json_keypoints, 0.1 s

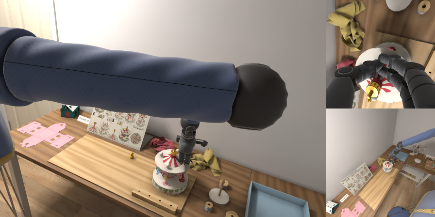R 782 -385 957, 31 13 -94, -86 -38 -33, 0, tips 0 -7 175, 15 4 177, -15 4 177. Base. Camera 17 -803 1645, 71 54 -45, 65 -76 10
{"arm": {"points": [745.1, -400.3, 1070.5, 790.3, -380.8, 960.6, 773.1, -388.4, 954.0], "thumb": [0.0, -7.1, 175.3], "index": [15.2, 4.4, 176.9], "middle": [-15.2, 4.3, 177.3]}, "base": [0.0, 0.0, 0.000]}

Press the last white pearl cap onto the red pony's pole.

{"arm": {"points": [744.7, -401.0, 1064.9, 789.9, -381.4, 955.0, 772.7, -389.0, 948.4], "thumb": [0.0, -8.1, 175.3], "index": [15.2, 4.4, 177.9], "middle": [-15.2, 4.3, 176.3]}, "base": [0.1, 0.0, 0.001]}
